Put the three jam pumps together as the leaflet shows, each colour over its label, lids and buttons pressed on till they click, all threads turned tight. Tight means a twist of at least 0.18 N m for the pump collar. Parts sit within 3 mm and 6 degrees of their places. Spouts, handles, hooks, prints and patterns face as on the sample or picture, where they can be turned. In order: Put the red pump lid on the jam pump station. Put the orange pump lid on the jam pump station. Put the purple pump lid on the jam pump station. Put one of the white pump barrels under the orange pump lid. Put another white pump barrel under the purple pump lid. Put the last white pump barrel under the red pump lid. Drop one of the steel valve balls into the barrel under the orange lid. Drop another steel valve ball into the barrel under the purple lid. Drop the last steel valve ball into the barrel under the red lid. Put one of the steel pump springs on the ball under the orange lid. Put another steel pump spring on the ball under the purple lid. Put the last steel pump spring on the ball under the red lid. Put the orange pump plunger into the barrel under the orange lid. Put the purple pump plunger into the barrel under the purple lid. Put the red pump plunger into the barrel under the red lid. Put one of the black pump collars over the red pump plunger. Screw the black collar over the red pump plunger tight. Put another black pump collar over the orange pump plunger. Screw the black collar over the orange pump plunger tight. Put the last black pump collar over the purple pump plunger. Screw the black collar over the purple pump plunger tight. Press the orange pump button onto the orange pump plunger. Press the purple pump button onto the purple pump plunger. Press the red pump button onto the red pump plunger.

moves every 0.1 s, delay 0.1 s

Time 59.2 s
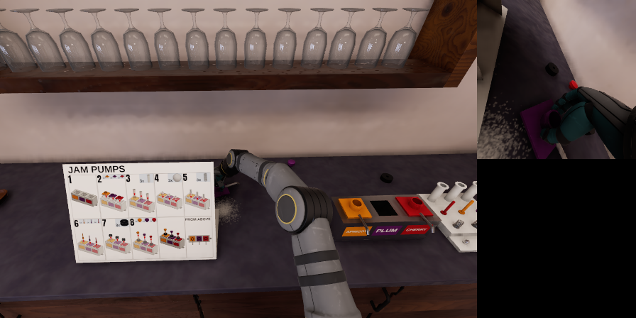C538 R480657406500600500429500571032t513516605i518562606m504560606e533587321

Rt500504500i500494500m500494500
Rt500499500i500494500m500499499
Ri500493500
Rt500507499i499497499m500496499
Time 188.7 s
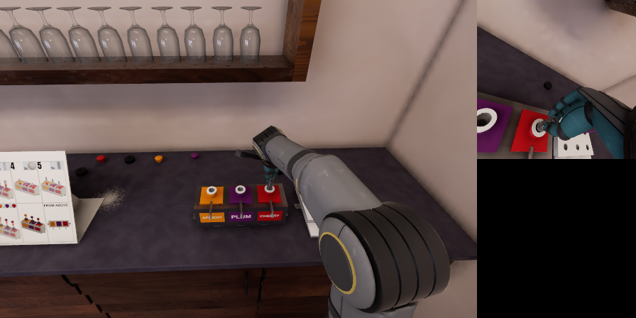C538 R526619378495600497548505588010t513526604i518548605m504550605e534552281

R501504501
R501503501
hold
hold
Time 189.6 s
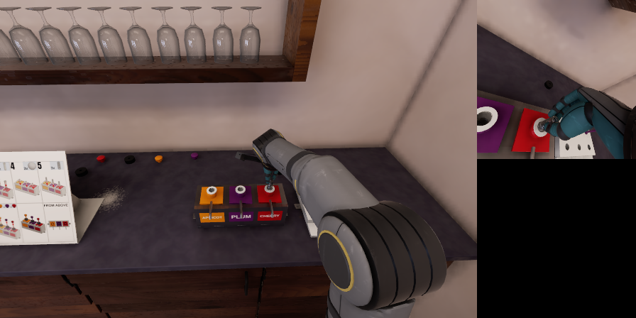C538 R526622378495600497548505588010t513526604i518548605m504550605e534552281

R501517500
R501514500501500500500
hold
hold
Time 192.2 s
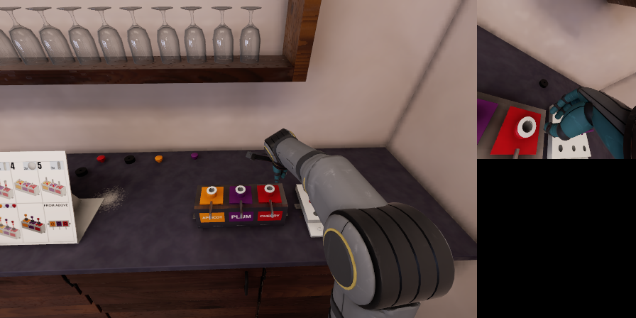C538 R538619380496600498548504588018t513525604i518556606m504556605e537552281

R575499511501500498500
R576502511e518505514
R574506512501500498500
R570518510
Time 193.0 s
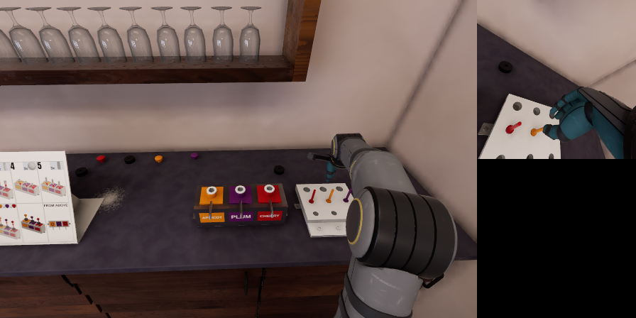C538 R580628386499600499548501588020t513523604i518555605m504556605e547557292

R513529502
R507517501
hold
hold
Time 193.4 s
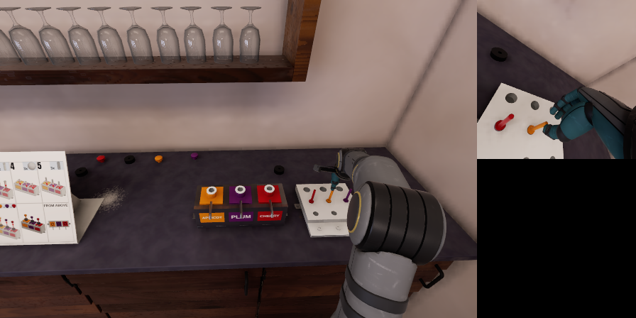C538 R584637386500600500547500588020t513523604i518555605m504556605e549559295

hold
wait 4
R499500500
hold
hold
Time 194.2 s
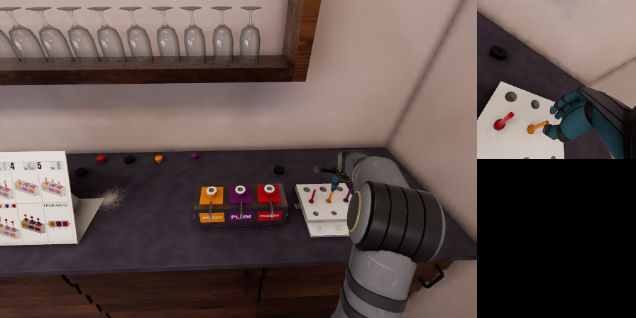C538 R584637386500600500547500588020t513523604i518555605m504556605e549559295

hold
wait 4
R500508500
R500518500
R500529500
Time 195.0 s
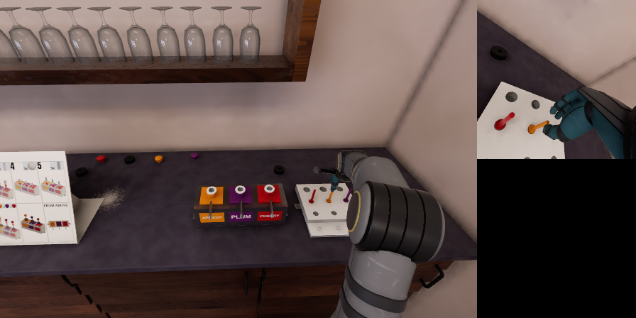C538 R584638386500600500548500588020t513523604i518555605m504556605e549559296

R501534501
R501531501
R500525500
R500516500
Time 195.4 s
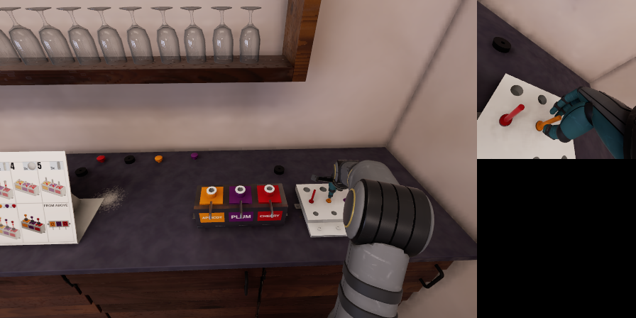C538 R584648386500600500548500588020t513523604i518555605m504556605e550562299

hold
hold
Rt500502500i500498500m500498500
Rt500504500i500496500m500496500
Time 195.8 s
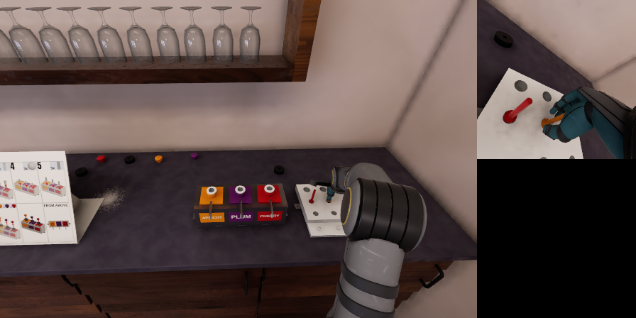C538 R584651386500600500547500588020t513523604i518555605m504556605e550562300

Rt500504500m500496500
Rt500504500i500496500m500495500
Rt500504500i500496500m500495500
Rt500504500i500496500m500495500
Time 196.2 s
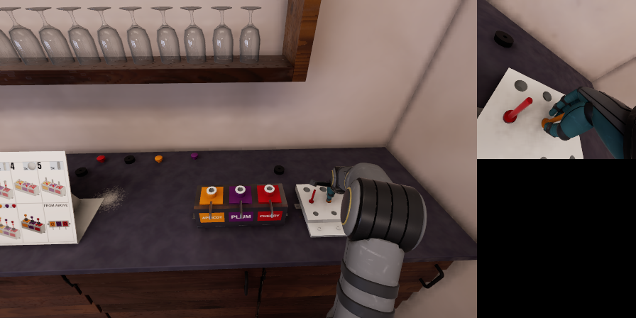C538 R584651386500600500547500588011t513527604i518551605m504551605e550563300

Rt500504500i500496500m500495500
Rt500504500i500496500m500495500
Rt500504500i500495500m500495500
Rt500499500i500495500m500500499
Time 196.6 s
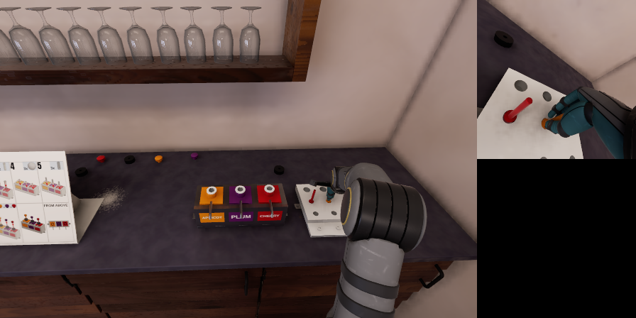C538 R584651386500600500547500588002t513531605i518546605m504546606e550562300

Rt500503499i500499499m500499499
Rt500507497i499498498m500498498
Rt500506498i500501499m500498499
Ri500499500
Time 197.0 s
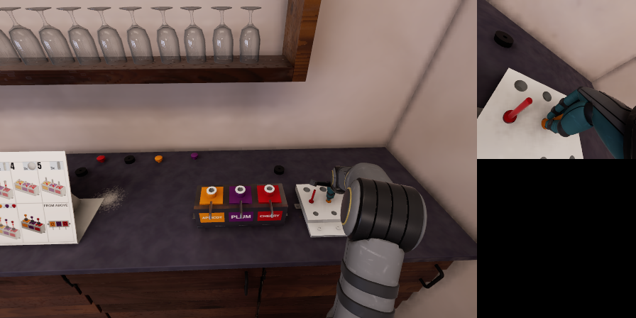C538 R584651386500600500547500588000t513532604i518544605m503546605e550562300

Rm500497499
hold
hold
R500489500
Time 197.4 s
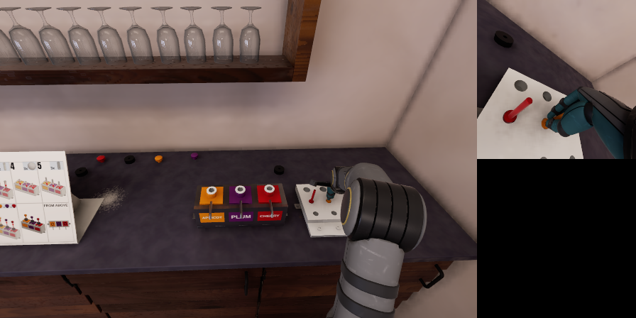C538 R584651386500600500548500588000t513533604i518544605m503545605e550563300

R499477500
R495460500
R489447499
R482438498500499500500
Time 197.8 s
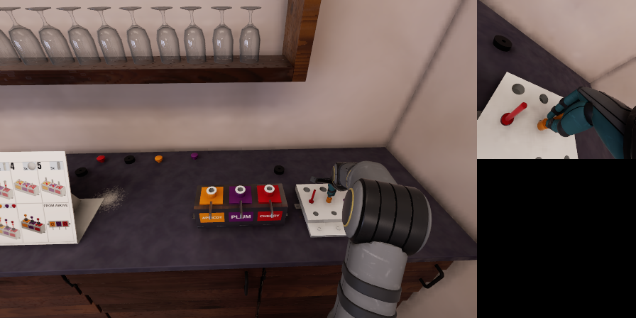C538 R584644386500600500548500588000t513533604i518544605m503545605e548560296

R477434497
R467436496500498500500
R458443496
R445458495500498500500
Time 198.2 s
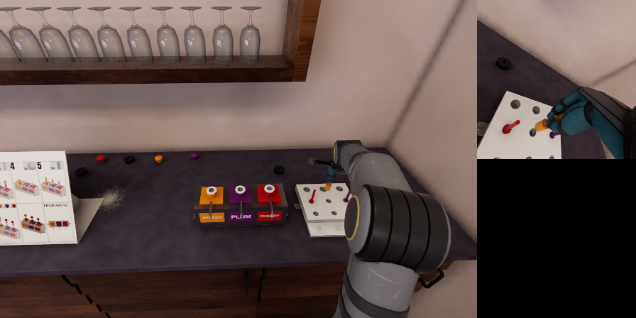C538 R576624385500600500546500589000t513533604i518544605m503545605e544555288

R436473493
R430486492500498501500
R428494492
R427498492499498500500
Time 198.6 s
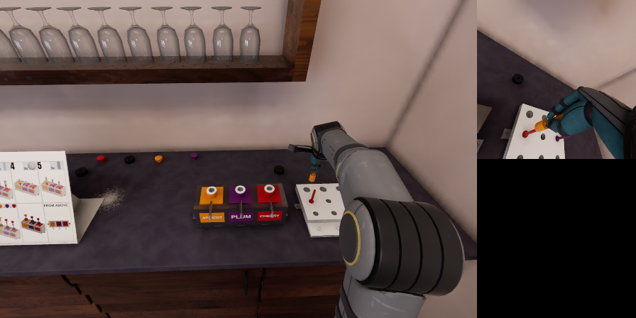C538 R556615384500600501545500589000t513533604i518544605m503545605e539552282

R426500493t499503499
R426500492499498500500
R426500492
R426500492i500498499
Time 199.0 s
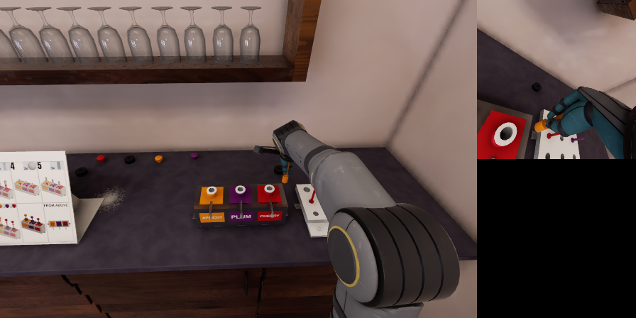C538 R533615381500600500543500590000t513532604i518544605m503545605e535552281

R426500492500499501500
R426499492500498501500t499504499m501496499
R427500492t499505499
R427499492500498500500i499498499
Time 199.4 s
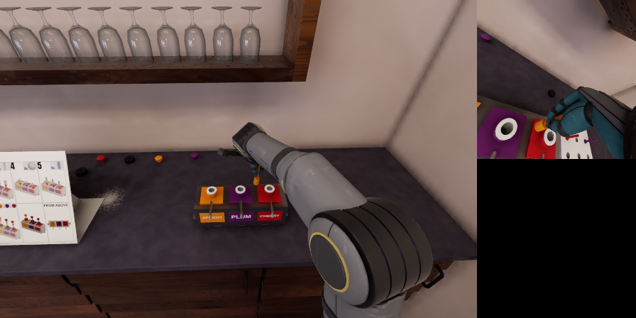C538 R510615379500600500542500591000t513532604i518543605m503545606e530553283

R428500492t499506498m500496498
R434500493
R443501494500499500500
R458503496
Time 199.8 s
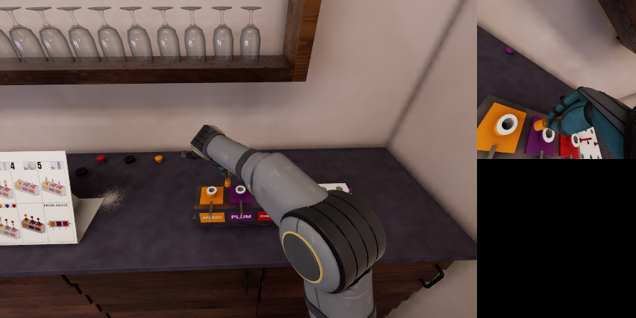C538 R488615377500600500541500591000t513533604i517543605m503545606e523557289

R473506497
R487506498500499501500t499505499
Rt499503499i500499500
hold
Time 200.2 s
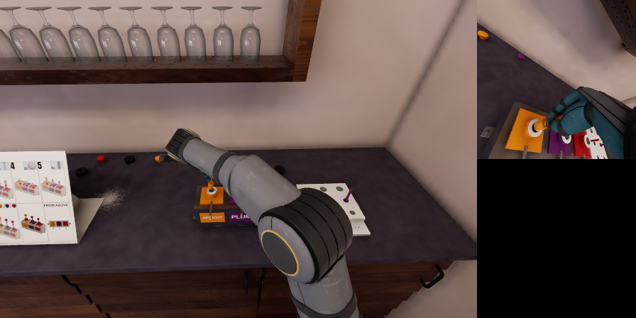C538 R479616376500600500540500592000t513532604i517543605m503545606e520558291

hold
R501500501
hold
hold
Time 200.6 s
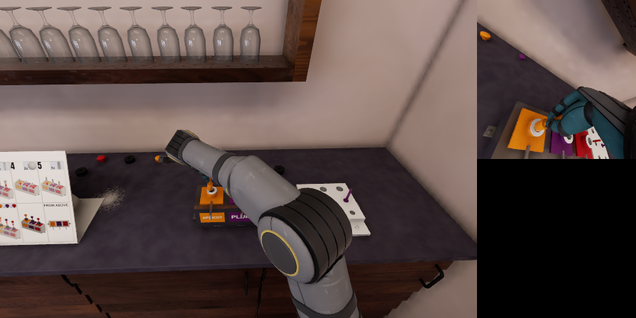C538 R478617376500600500540501592000t513532604i517544605m503545606e520558291

hold
hold
hold
hold
R502499500
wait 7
R501501501501500498500
R501502501501500496500
R501502501501500494500
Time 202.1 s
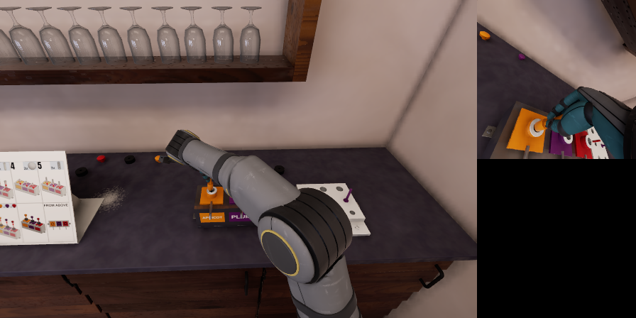C538 R479617376501600500540499592000t513532604i517544605m503545606e519559291

R501502501501500494500
hold
R502501501
R502502500
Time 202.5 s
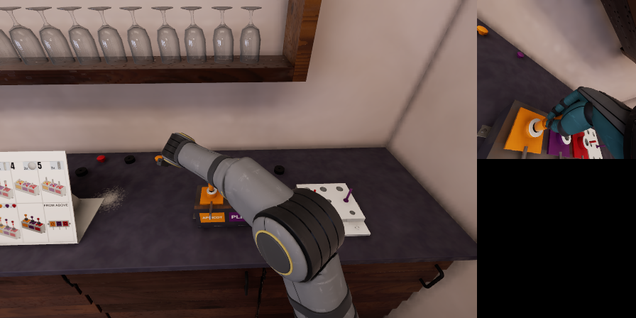C538 R479618376506600501540497592000t513532604i517544605m503545606e518559291

R501503500
R501504500
R501504500
R501503500t498504499i500501500
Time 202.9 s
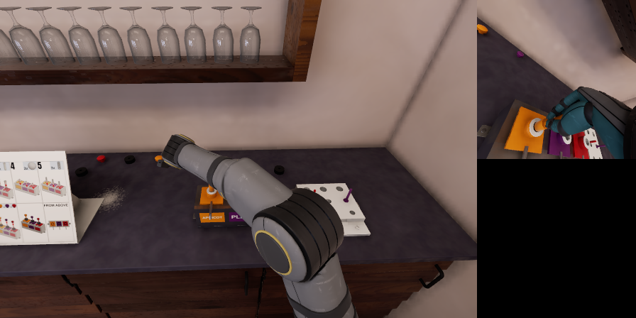C538 R479619376506600501540496592000t513532604i517543605m503545606e518559291

hold
hold
Rt499506498i500498499
Rm500496498
hold
Ri500499500m500495497
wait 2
R501504501
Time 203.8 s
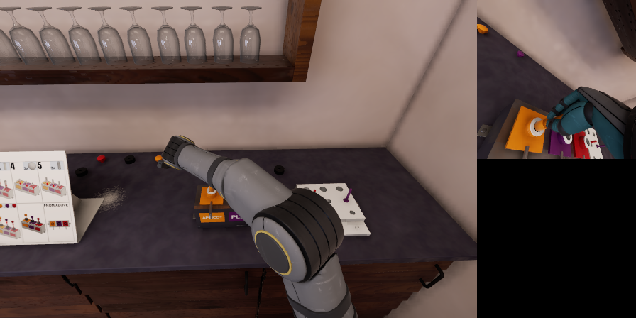C538 R479619376506600501540496592000t513533604i518544605m503545605e518559291

R501508501
R501512501
R502516500
R502518500
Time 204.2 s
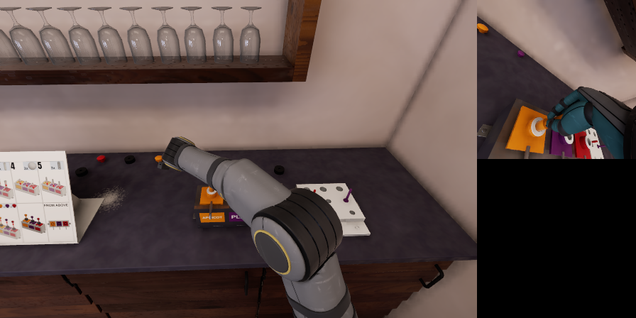C538 R479621376506600501539496592000t513533604i518544605m503544605e518560292

R501519500
R501518500e500503506
R501516501
R501511501
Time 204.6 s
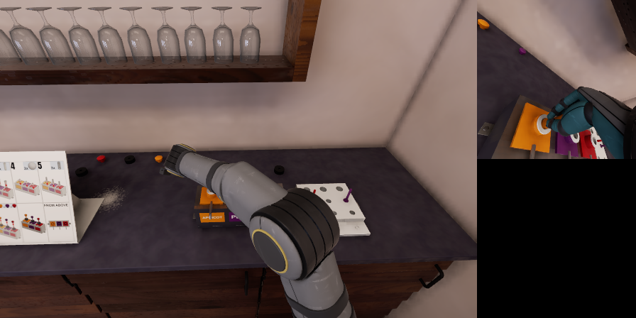C538 R479626376506600501539496592000t513533604i518544605m503544605e518560293

hold
hold
hold
hold
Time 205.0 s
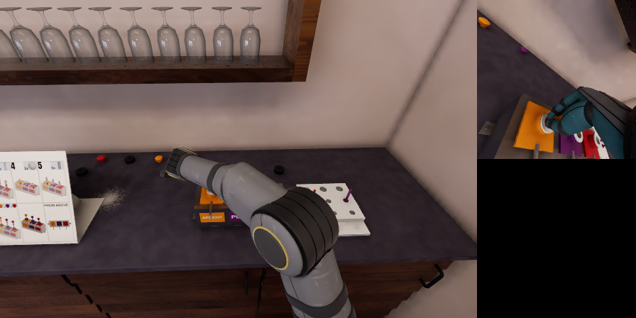C538 R479627376506600501540496592000t513533604i518543605m503544604e518561294

R501501501
R502499501t499504499m501498500
Rt500501500m500499500
Rt500499500i500501500m500500499
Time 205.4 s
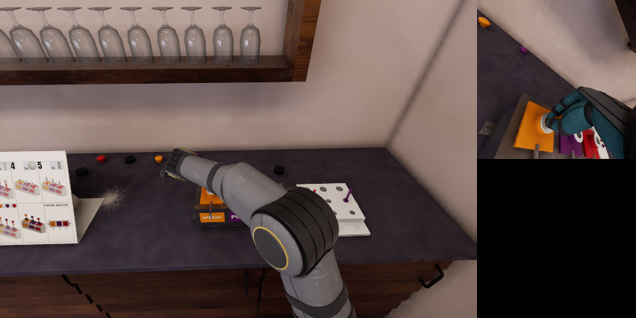C538 R479627376506600501540496592000t513532604i518543605m503544605e518561293

Rt500499500i500502500m500501499
R501500500t499498500i500503500m500502500
Rt499498500i500503500m500503500
Rt499494499i500508500m499508500
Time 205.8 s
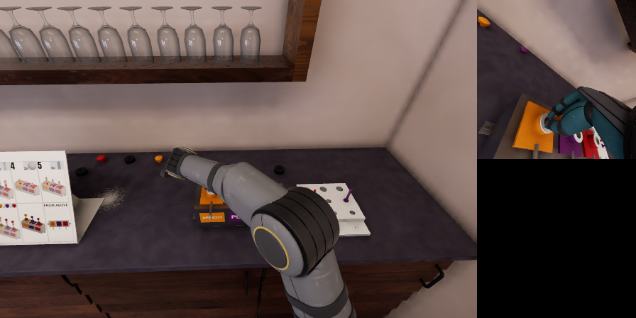C538 R479627376506600501540496592003t513530605i518545605m503545604e518561293

Rt500491500i500511501m500511501
Rt500493500
Rm501505501
hold
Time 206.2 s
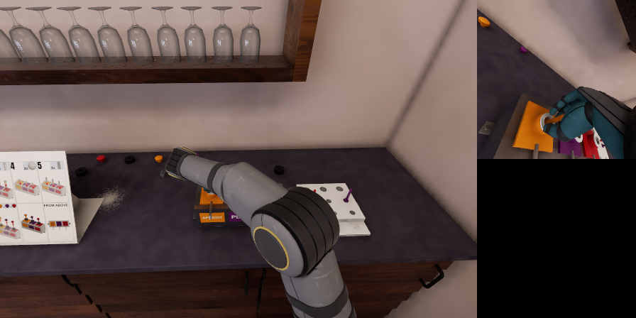C538 R479627376506600501540496592020t513523604i518556606m503556605e518560293

hold
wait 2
R501490501t500501500i500498500
R501479501i500499500m500499500
R501466501
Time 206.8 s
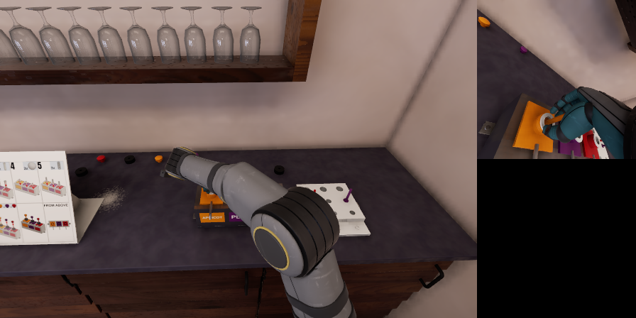C538 R479626376506600501539496592021t513522604i518556606m503557605e518560293

R503458500
R511453501500501500500
R522452502
R541463504500501501500
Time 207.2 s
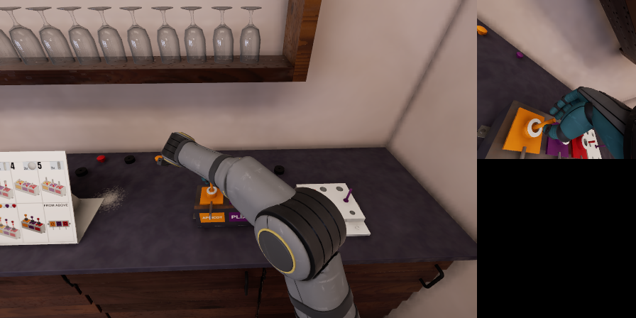C538 R480613376506600501540496592020t513523604i518556606m503556605e520558290

R556478505500501501500
R568491507500501501500
R573497507
R574499507500502501500
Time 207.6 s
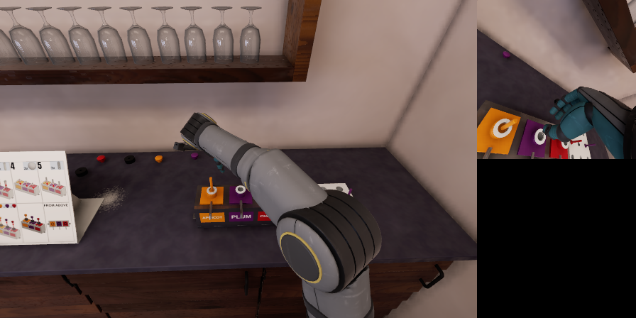C538 R497606378505600501541497591020t513523604i518556606m503556605e528554285

R574500507
R574500507
R574500507499501501500
R574500507
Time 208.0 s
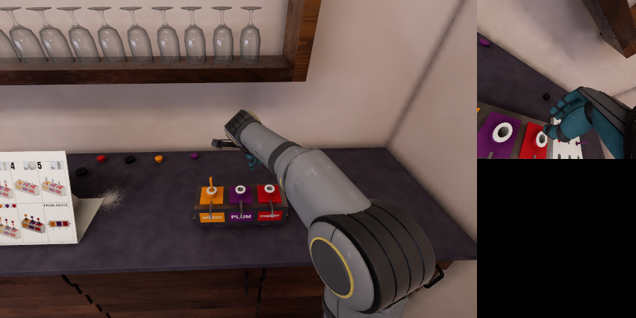C538 R519606380504600501542497591020t513523604i518556606m503556605e534552280

R574500507500502501500
R574500507
R574500507500502501500
R574500507
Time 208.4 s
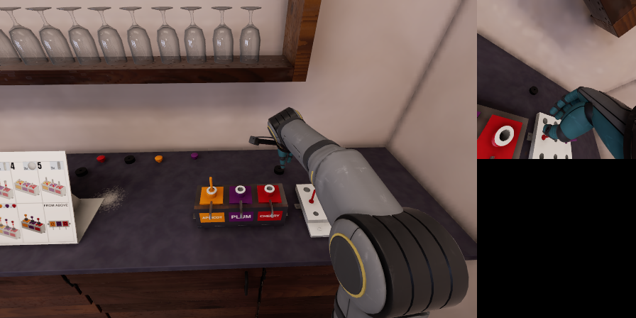C538 R542606382503600501543498590020t513523604i518556606m503556605e537551279

R574500507
R574500508500501501500
R574501507
R573504507500502501500
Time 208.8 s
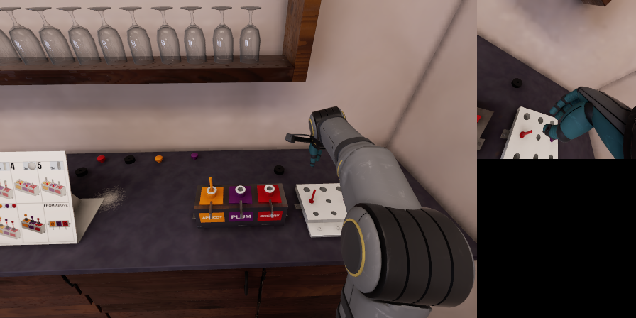C538 R565606384502600500544499590020t513523604i518556606m503556605e541552283

R571510507
R565524506
R556538506501501501500
R545552504501502501500
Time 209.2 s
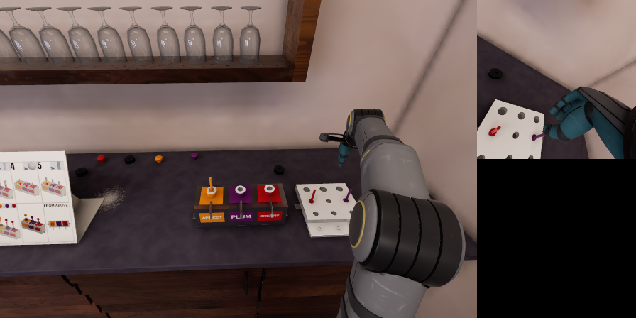C538 R586610385501600500546500589020t513523604i518556606m503556605e548556290

R534559503
R525559502
R519553502500501500500
R515541501
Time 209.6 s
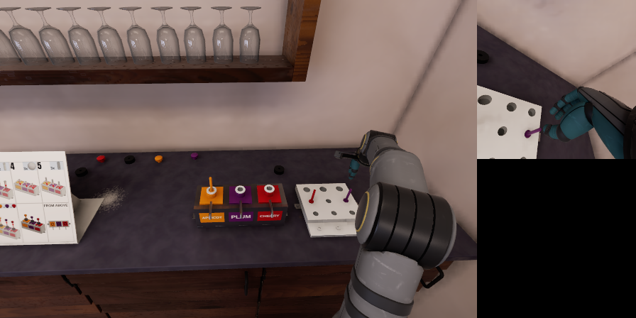C538 R597628386500600500547500588020t513523604i518556606m503556605e553560296

R510529501
R506516500
hold
hold
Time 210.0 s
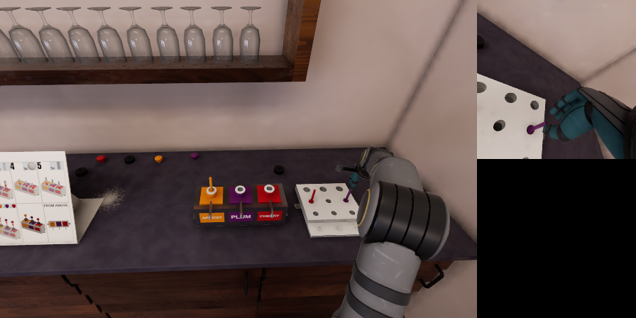C538 R601637386500600500547500588020t513523604i518556606m503556605e555562298

hold
hold
hold
R500500501
R499500501
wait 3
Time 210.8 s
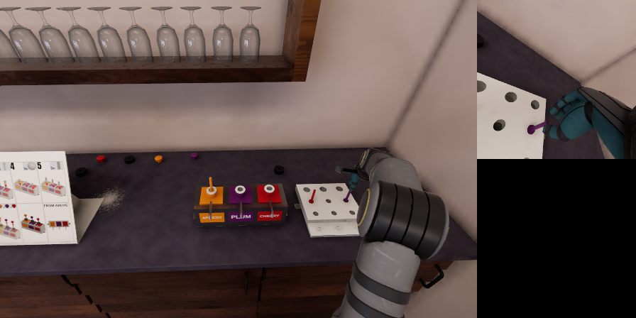C538 R600637387500600500547500588020t513523604i518556606m503556605e555562298

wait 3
R500509500
R500519500
R500529500
R500533500
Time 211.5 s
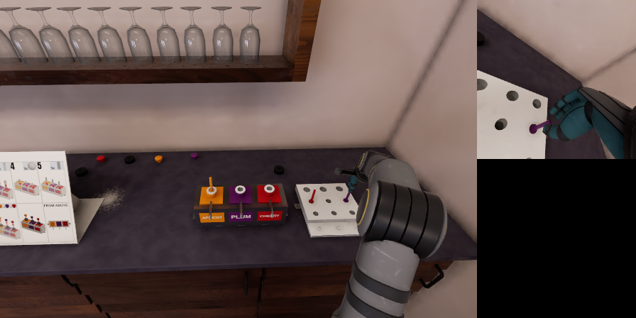C538 R600642387500600500547500588020t513523604i518556606m503556605e556563299

R500531500
R500525500
R500516500
hold
